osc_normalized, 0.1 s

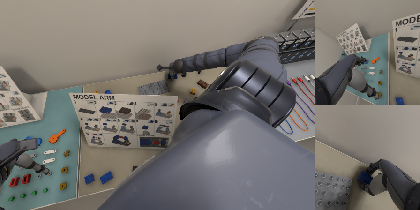R 424 -530 15, 0 0 -100, 71 -71 0, 26, tips 15 27 124, 24 68 125, 7 68 125, -10 40 63, -21 39 57. L 404 177 249, 0 0 -100, -100 0 0, 96, tips 15 12 123, 21 -106 124, 4 -106 125, -13 -107 122, -28 -104 102. Base. Head -46 62. Camera 95 -47 687, 33 -34 -88, -72 -69 0

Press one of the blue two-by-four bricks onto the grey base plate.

[0.000, 0.000, 0.000, 0.000, 0.000, 0.000, 0.76, 0.000, 0.000, 0.000, 0.000, 0.000, 0.000, 0.000, 0.000, 0.000, 0.000, -0.001, -0.009, 0.000, 0.000, 0.000, 0.000, 0.000, 0.000, 0.000, 0.000, 0.000, -1.00, 0.000, 0.000, 0.000, 0.000, 0.000, 0.000, 0.000, 0.000, 0.000, 0.000, 0.000, 0.000, 0.000, 0.000, 0.000, 0.000, 0.000, 0.000, 0.000, 0.000]
